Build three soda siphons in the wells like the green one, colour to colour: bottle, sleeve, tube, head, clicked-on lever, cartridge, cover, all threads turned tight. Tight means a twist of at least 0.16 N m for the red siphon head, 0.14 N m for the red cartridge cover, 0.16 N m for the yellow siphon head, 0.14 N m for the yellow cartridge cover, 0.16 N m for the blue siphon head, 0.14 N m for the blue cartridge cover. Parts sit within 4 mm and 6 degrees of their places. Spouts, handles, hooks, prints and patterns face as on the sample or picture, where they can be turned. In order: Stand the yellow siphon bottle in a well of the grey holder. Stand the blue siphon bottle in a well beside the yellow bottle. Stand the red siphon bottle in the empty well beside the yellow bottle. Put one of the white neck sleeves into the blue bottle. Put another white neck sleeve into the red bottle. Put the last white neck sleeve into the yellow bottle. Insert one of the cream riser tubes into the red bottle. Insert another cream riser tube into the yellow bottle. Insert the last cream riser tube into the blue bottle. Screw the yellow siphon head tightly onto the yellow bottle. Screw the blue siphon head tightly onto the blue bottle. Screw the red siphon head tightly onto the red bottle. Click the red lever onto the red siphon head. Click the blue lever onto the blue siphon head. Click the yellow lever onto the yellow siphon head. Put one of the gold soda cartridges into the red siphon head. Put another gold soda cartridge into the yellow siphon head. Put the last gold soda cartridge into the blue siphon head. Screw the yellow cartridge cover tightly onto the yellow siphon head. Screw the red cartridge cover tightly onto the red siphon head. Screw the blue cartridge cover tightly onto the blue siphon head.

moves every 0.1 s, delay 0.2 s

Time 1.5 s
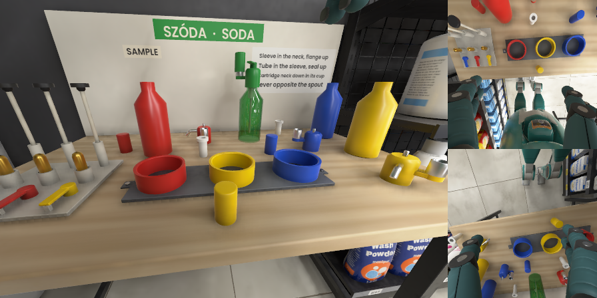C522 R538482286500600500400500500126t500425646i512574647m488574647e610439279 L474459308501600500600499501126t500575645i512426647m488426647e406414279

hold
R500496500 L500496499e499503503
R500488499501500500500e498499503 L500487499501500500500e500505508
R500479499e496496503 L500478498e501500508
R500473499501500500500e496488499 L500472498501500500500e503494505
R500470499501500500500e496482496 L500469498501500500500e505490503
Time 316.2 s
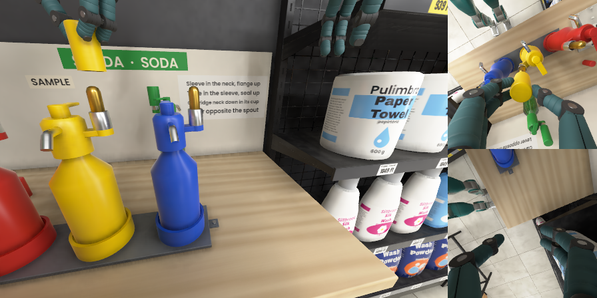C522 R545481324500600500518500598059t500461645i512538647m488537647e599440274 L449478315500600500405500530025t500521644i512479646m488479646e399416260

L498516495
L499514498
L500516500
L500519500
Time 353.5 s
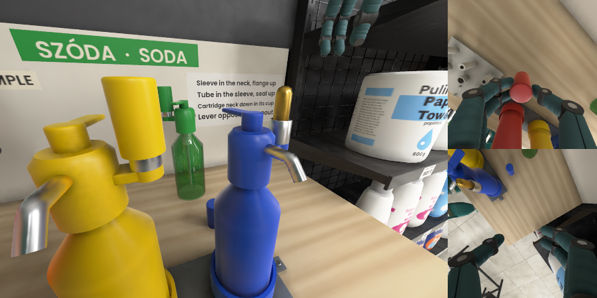C522 R545481324500600500518500598059t500461645i512538647m488537647e599440274 L403524298500600500540500592025t500521645i512479646m488479646e367442237

L535461491499469500500
L534462488499468500500t500480492
L533461486500468500500
L532462484500468500500e509483502
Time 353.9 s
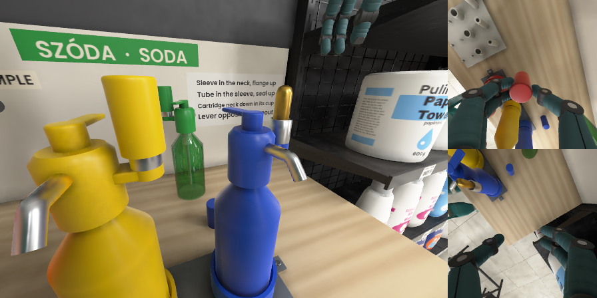C522 R545481324500600500518500598059t500461645i512538647m488537647e599440274 L416509295500600500501500600025t500521644i512479646m488479646e369437238

L532462482500467500500e510480503
L531463479499467500500
L530464477499468499500
L529467475500468499500
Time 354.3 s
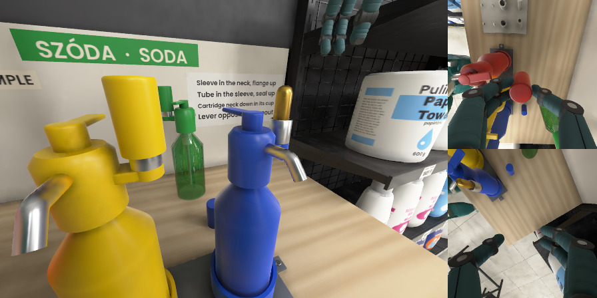C522 R545481324500600500518500598059t500461645i512538647m488537647e599440274 L432491286499600500449499586025t500521644i512479646m488479646e373430239

L528470474500468500500
L522480477499474500500
L516490482499480500500
L509497490500488500500t500483493i500513496m500515495
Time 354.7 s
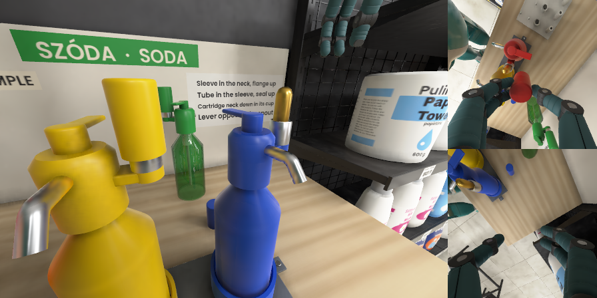C522 R545481324500600500518500598059t500461645i512538647m488537647e599440274 L442479276500600500420499560025t500521644i512479646m488479646e377423240

L504501496t500487495i500510497m500512496
L501502499499499499500
Lt500486495
hold
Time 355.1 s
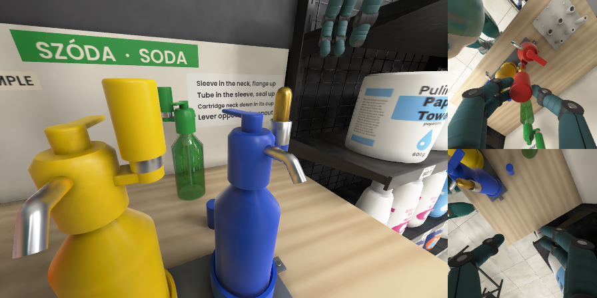C522 R545481324500600500518500598059t500461645i512538647m488537647e599440274 L446478272500600500412500548025t500521644i512479646m488478646e378422240

hold
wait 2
L499500501
hold
hold
